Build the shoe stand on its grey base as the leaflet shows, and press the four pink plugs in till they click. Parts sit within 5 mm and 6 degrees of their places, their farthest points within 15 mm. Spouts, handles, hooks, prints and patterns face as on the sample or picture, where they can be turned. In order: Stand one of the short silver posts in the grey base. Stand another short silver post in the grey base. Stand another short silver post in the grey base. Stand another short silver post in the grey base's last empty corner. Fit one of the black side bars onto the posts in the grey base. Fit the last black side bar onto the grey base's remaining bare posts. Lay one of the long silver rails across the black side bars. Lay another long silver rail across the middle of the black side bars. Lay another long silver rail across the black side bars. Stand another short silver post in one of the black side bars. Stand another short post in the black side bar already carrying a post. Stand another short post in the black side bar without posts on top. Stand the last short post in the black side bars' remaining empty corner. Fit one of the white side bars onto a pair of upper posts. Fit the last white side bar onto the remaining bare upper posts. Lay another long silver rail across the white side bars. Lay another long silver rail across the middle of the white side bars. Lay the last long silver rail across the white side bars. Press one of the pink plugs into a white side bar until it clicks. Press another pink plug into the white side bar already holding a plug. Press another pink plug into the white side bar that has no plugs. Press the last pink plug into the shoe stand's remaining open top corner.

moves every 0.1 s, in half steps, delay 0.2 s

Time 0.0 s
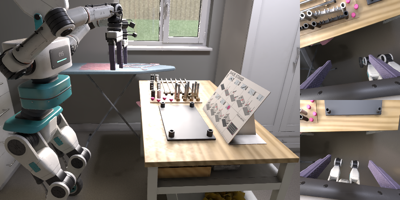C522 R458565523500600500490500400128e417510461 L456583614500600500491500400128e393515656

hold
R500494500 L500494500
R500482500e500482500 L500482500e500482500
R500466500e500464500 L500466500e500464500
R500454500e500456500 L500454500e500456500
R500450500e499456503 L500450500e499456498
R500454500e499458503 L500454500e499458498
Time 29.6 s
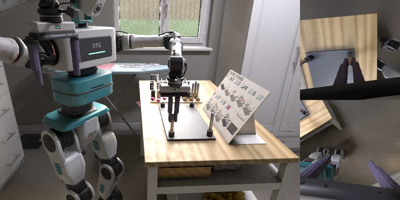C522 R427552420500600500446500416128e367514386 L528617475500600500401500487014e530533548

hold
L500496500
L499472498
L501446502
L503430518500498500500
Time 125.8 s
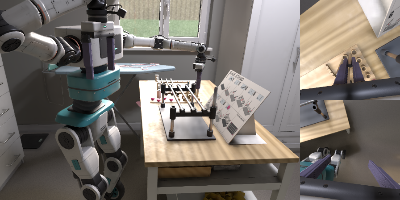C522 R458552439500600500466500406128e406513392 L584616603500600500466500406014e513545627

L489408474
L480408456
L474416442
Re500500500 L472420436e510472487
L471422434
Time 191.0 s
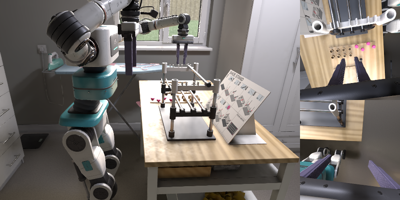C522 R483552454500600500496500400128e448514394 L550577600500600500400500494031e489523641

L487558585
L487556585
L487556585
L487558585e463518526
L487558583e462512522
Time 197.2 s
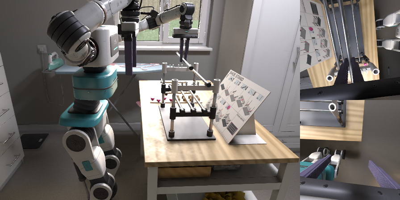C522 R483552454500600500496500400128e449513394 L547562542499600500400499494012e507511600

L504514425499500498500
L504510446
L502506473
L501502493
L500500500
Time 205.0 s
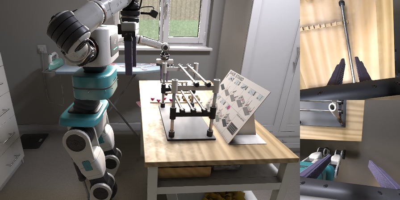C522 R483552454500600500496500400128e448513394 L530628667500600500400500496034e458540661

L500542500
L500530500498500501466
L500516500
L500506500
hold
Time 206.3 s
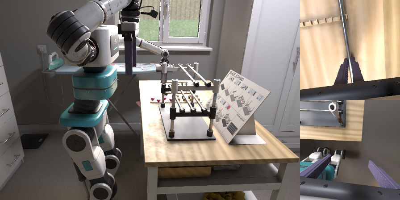C522 R483552454500600500496500400128e448513394 L530637667499600499400499496012e460542660

L502410467500498500500
L503408454
L503412443
L503414438
Re500500500 L502416436e509480496
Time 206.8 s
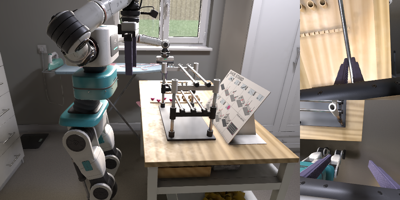C522 R483552454500600500496500400128e449513394 L530614659501600500400501495012e455538661

L502416436
L503414438
L503414438
L505414439
L505414438
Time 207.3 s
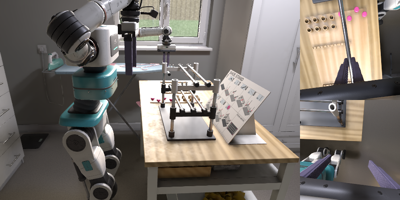C522 R483552454500600500496500400128e449513394 L531590641500600500400500495012e459533660

L502416436
L502422432e539468480
L504430425e541462474
L506446413e542468472
L506464403e548470465
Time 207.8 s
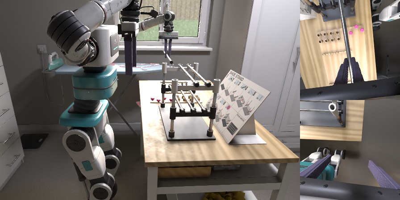C522 R483552454500600500496500400128e449513394 L532567623500600500400500495012e470524654

L505480396e548472463
L504488394e543462458
L504492394e544464454
L505494396e546470449
L507496396498498501500
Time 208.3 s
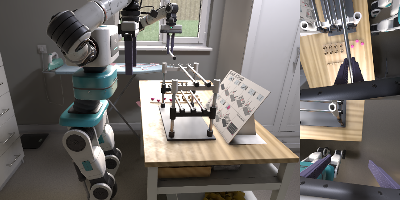C522 R483552454500600500496500400128e449513394 L533559595500600500400500495012e483515643

L506496394
L506498394
L506500394499500498500
L504508394e538484428
L505514396e532486426
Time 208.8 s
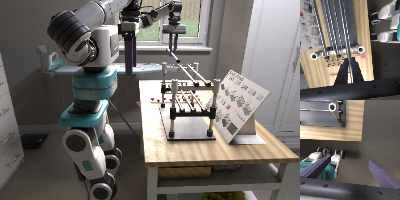C522 R483552454500600500496500400128e449513394 L534558565499600500400499494012e497510624

L505516396e531494422
L505520396e529500419
L507522400e524502417
L504520405e519504419
L504516425e512504435
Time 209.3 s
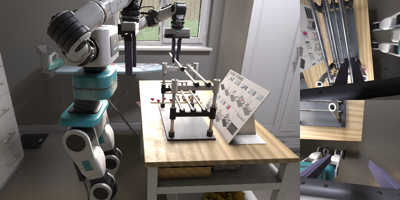C522 R483552454500600500496500400128e449513394 L536563536500600500400500494012e505508601

L504512446
L502506473
hold
hold
hold
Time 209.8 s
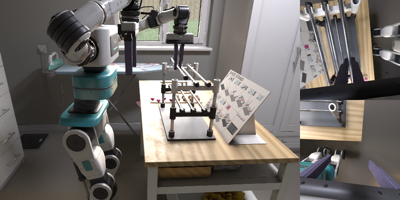C522 R483552454500600500496500400128e449513394 L536566521500600500400500494012e507509590

hold
L500500500500498500500
L500508500
L497520499
L497526499
L500524500
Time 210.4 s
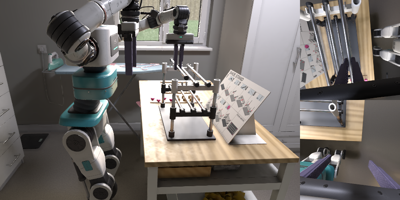C522 R483552454500600500496500400128e448513394 L536567521500600500400500493012e508510590

L500522500
L498520501
L500520500501500502500
L500524500
L500522500
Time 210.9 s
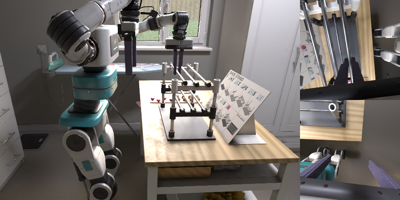C522 R483552454500600500496500400128e448513394 L536573521500600500400500493012e509513591

hold
hold
hold
hold
hold
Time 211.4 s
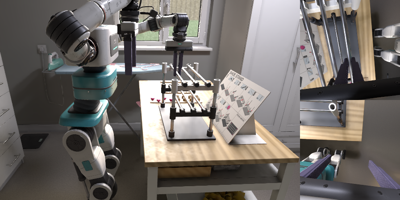C522 R482552454500600500496500400128e448513394 L536574521500600500400500493012e509513591

hold
hold
hold
hold
hold
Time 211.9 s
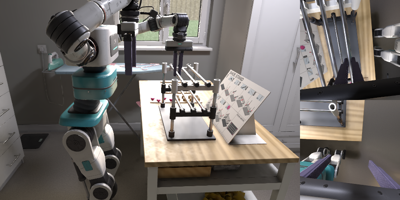C522 R482552454500600500496500400128e448513394 L536574521500600500400500493012e509513591

hold
hold
hold
hold
hold
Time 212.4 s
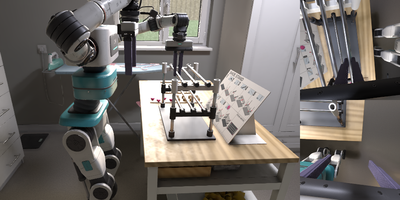C522 R482552454500600500496500400128e448513394 L536574521500600500400500493012e509513591

hold
hold
hold
hold
hold
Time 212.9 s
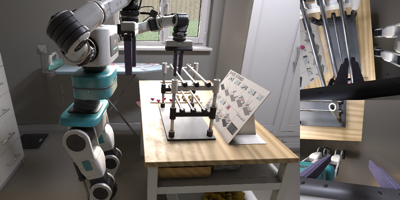C522 R482552454500600500496500400128e448513394 L536574521500600500400500493012e509513591

hold
hold
hold
hold
hold
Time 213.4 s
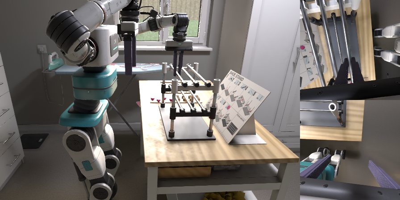C522 R482552454500600500496500400128e449513394 L536574521500600500400500493012e509513591

hold
hold
hold
hold
L500508500
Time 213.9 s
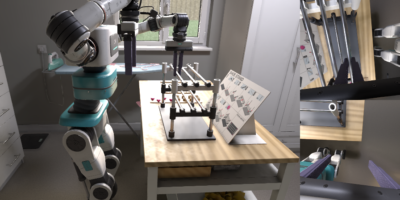C522 R482552454500600500496500400128e448513394 L536574521500600500400500493012e509513591

L500502500500500500522
L500500500
hold
hold
hold
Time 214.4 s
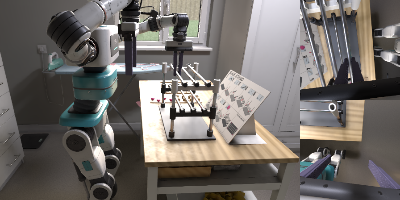C522 R483552454500600500496500400128e449513394 L536574521500600500400500493012e509513591

hold
L500496500
L498472501e494482496
L497448508500498500504e488470503
L485444538500494500500e486470534
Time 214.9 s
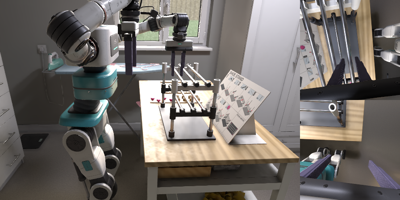C522 R483552454500600500496500400128e449513394 L536573521500600500400500493034e508511591

L471452572500490500503e481476570
L464464592500488500500e474482590
L460476598501488502503
L459484601501486502500
L459486601501486502500
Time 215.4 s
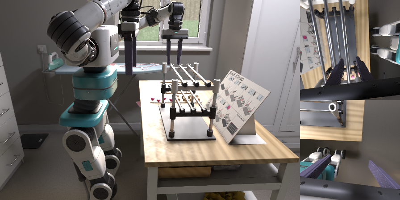C522 R483552454500600500496500400128e449514394 L529560537501600499401501486044e502506610

L459490601501488502500e452504589
L459498601501488502500e445508587
L461520596503486501500
L467544587503488501503
L473572572501490502500
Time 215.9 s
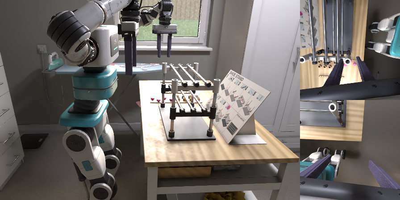C522 R483552454500600500496500400128e448514394 L518558565501600499404500473044e488509635

L479590554501492502500
L483598542501494502500
L485600537501496502500e469544534
L486600534500496500500e468538528
L486602534502496499500
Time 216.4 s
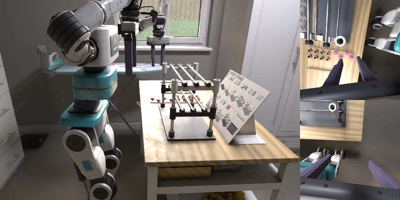C522 R483552454500600500496500400128e448514394 L512581582500600499406500465047e477523650

L488602533500496500500
L487600531500496500500
L487598531500496500500
L487594531500496500500
L489576526499496498500
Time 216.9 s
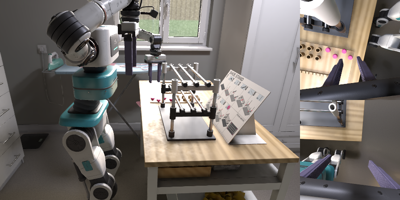C522 R483552454500600500496500400128e449514394 L508609591499600500408499462047e470534656

L492552518
L497526510502498499500
hold
L500500500500500500500
L500500500
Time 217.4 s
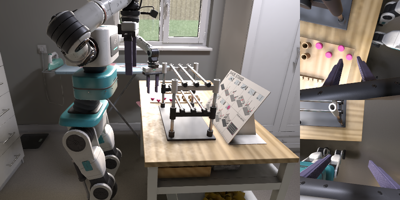C522 R483552454500600500496500400128e449514394 L506625596500600500409500459047e467538657

L500504500
L503524501e509500496
L504546500
L504548500
L500542500
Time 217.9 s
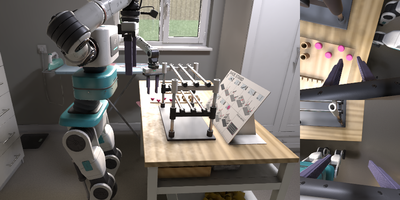C522 R483552454500600500496500400128e449514394 L506629596500600500409500459047e468539656

L500524500
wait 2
L500500500500500500460
L500500500500500500460
L500500500500500500460
hold
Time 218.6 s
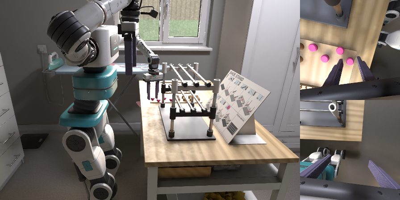C522 R483552454500600500496500400128e449514394 L507636596500600500409500459047e470541656

L500502500500500500465
hold
hold
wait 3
L500476500
L499448498
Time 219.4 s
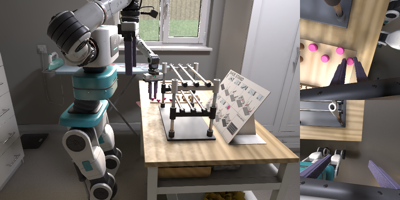C522 R483552454500600500496500400128e449514394 L507636596500600500409500459025e470541656

L505424491
L508410484
L512406476e516466491
L514406471
L514404471
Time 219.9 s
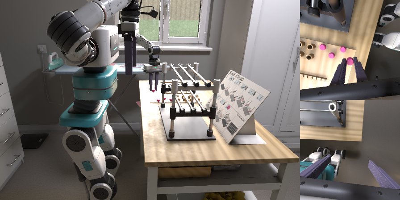C522 R483552454500600500496500400128e449513394 L508615593500600500409500459025e469535656

L516404470
L516406470
L515406468e531458474
L515404468e528454473
L515406468e528454469
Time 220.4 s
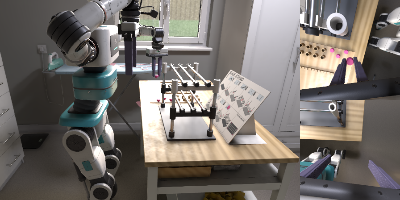C522 R483552454500600500496500400128e449513394 L513588584500600500409500459025e477525651

L518408465e531454464
L522412459e533454459
L526426448e539456447
L531444438e540458440
L529464443e534472447
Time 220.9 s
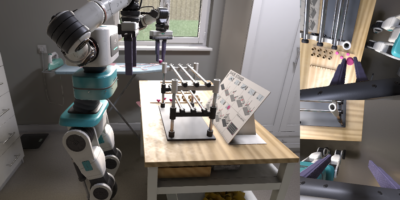C522 R483552454500600500496500400128e449513394 L518563573500600500409500459025e486512639

L521482457
L512494478
hold
hold
hold
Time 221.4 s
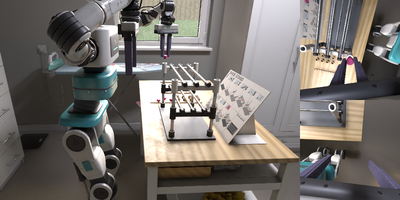C522 R483552454500600500496500400128e449514394 L523558563500600500409500459025e492507630

hold
hold
L500520504
L498540505
L500542504
L501534502
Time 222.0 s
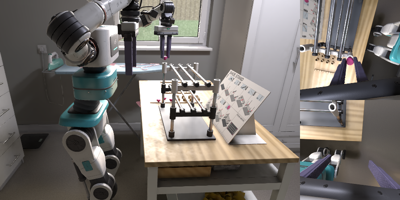C522 R483552454500600500496500400128e449514394 L523562564500600500409500459025e492510631

L500524500
L501518502
L501524502503500501500
L502530504503500503500
L502530504
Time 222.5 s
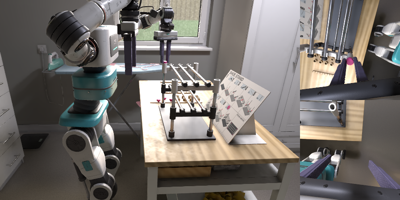C522 R482552454500600500496500400128e449514394 L523567564500600500409500459025e492512632

hold
hold
hold
L502528504502500504500
hold
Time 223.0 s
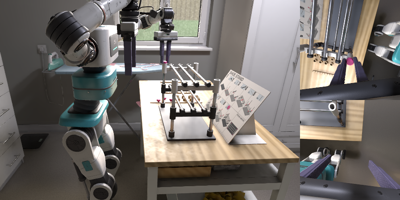C522 R482552454500600500496500400128e449514394 L523567564500600500409500459025e493512632

hold
hold
hold
hold
hold
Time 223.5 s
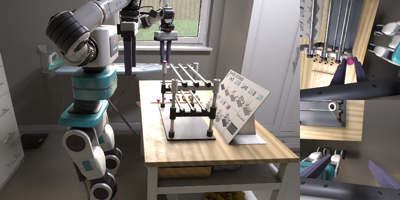C522 R482552454500600500496500400128e449514394 L523567564500600500409500459025e493512632

hold
hold
hold
hold
hold
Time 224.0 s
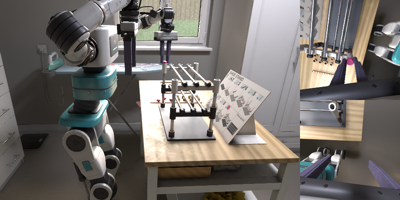C522 R482552454500600500496500400128e449514394 L523567564500600500409500459025e493512632

hold
hold
hold
hold
hold
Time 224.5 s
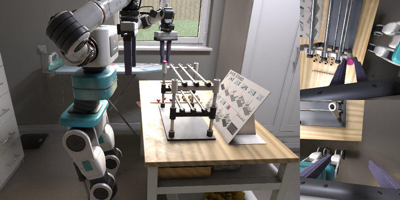C522 R482552454500600500496500400128e449514394 L523567564500600500409500459025e493512632

hold
hold
hold
hold
hold
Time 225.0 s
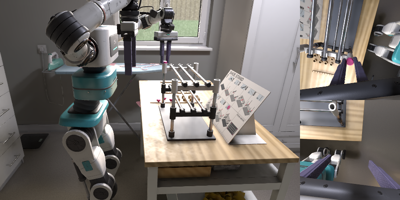C522 R482552454500600500496500400128e449514394 L523567564500600500409500459025e493512632

hold
hold
L499514503500500500500
L497502503500500500521
L496498502500500500500
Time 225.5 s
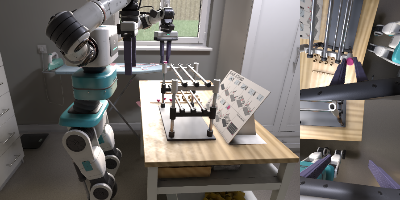C522 R482552454500600500496500400128e449514394 L523567564500600500409500459025e493512632

hold
hold
hold
hold
L501496502
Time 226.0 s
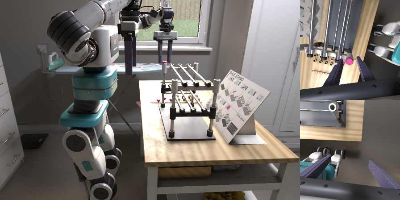C522 R483552454500600500496500400128e449514394 L522567564500600500409500459046e492512632

L501476508e491486504
L503462523500496500500e485484511
L507480553500492500500e474502532
L511514580500488500500e463524552
L512554577500490500500e465538551
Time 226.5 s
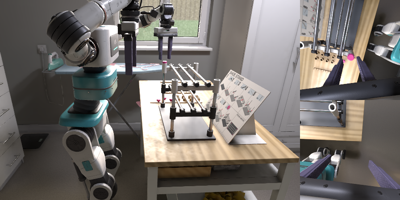C522 R483552454500600500496500400128e449513394 L523561570500600500410500457046e489510636

L509584559500492500500e472544542
L507598543500494500500e478546535
L506602536500494500500e483546527
L505602534502494499500e485542521
L505602533502496499500e484538519
